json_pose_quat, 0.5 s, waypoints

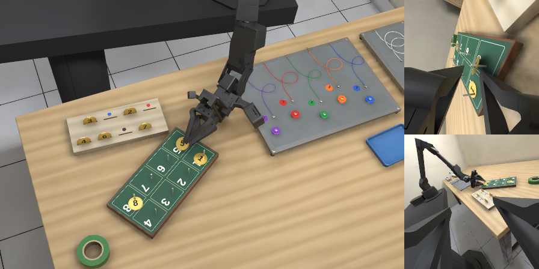R 311 -180 187, 28 94 -19, 95 -30 -10, 66. L 519 236 39, 60 -69 -40, -27 29 -92, 26. Camera 1064 86 960, -51 16 -84, 23 97 5
{"right": {"position": [0.311, -0.180, 0.187], "rotation": [0.406, -0.641, -0.431, -0.488], "gripper": 0.066}, "left": {"position": [0.519, 0.236, 0.039], "rotation": [0.190, -0.300, 0.782, -0.512], "gripper": 0.026}}

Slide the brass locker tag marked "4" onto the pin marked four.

{"right": {"rotation": [0.405, -0.642, -0.432, -0.488]}, "left": {"position": [0.506, 0.238, 0.059], "rotation": [0.192, -0.300, 0.781, -0.513], "gripper": 0.018}}
